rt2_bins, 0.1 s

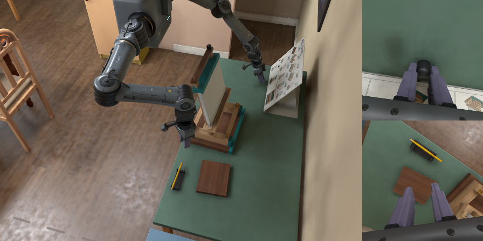R 329 -500 318, -1 0 -100, -67 74 0, 30. L 619 345 21, 38 -1 -93, 1 100 0, 22. Base. Camera 574 -1334 1464, -20 63 -75, 96 27 -2

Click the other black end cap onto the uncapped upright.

0 128 128 128 128 128 128 173 128 128 131 128 128 128 255 128 128 128
